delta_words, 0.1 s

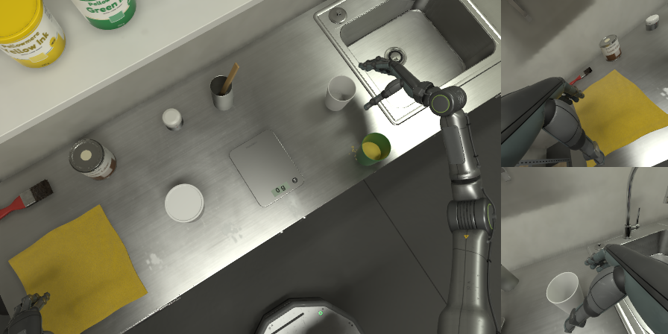R 361 1134 529, -74 67 -3, -3 0 100, 114, tips 18 -13 147, 25 124 148, 5 125 149, -15 125 145, -33 123 122. L -500 1063 -153, 0 100 0, 53 0 -85, 114, tips 18 13 147, 25 -124 148, 5 -124 149, -15 -125 145, -33 -123 122. Camera 1267, 0 97 23, 100 0 0

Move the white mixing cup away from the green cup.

R left 35 down 32 near 1t500500500i500500500r500500500 L right 0 tipaway 0
